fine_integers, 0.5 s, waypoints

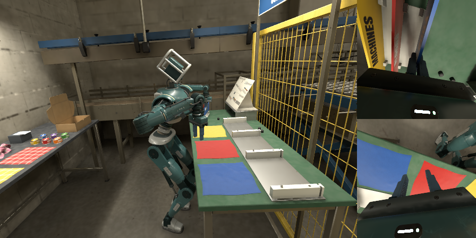R 299 -373 156, -1 0 -100, -75 66 1, 46. L 195 512 76, -1 -1 -100, 100 -2 -1, 5. Base. Camera 502 -1283 559, -31 90 -30, 95 30 -7
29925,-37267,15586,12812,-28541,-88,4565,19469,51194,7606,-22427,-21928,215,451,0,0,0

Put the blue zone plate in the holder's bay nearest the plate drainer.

29932,-37282,15577,12812,-28542,-93,4565,23285,48658,14303,-22536,-21875,144,8,6,3,-3
